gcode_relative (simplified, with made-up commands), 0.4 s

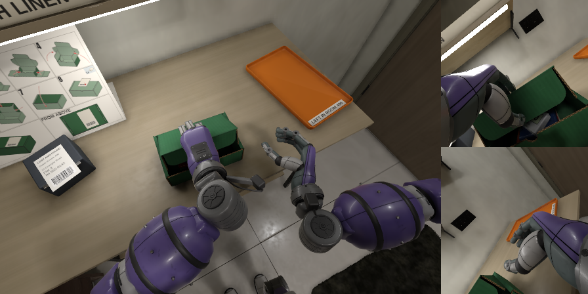R 414 -158 1033, 92 34 -18, 35 -94 0, 37, tips 15 21 124, 21 72 126, 4 73 125, -13 73 121. L 486 11 1017, 52 -1 -85, -85 1 -52, 41, tips 15 -19 124, 21 -74 125, 4 -75 125, -12 -75 122. Base. Camera 213 61 1500, 44 -17 -88, -39 -92 -1

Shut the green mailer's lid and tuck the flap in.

T2 G91 G1 X-7.2 Y0.7 Z-20.4 A-0.2 B-11.1 C0.1 S24.6
T2 M100 (thumb) -0.1 -1.9 -0.7
T2 M100 (index) 0.1 2.4 -0.6
T2 M100 (middle) -0.1 1.0 -0.7
